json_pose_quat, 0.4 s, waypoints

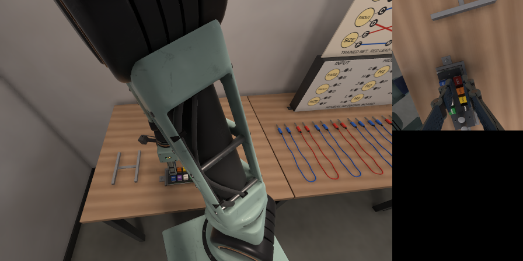R 323 88 60, 0 0 -100, 97 -23 0, 22. Base. Camera -7 109 665, 60 -22 -77, -34 -94 0
{"arm": {"position": [0.323, 0.088, 0.060], "rotation": [0.002, -0.783, -0.621, -0.002], "gripper": 0.022}, "base": [0.000, 0.000, 0.000]}

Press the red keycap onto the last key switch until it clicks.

{"arm": {"position": [0.320, 0.067, 0.126], "rotation": [0.003, -0.783, -0.622, 0.002], "gripper": 0.063}}
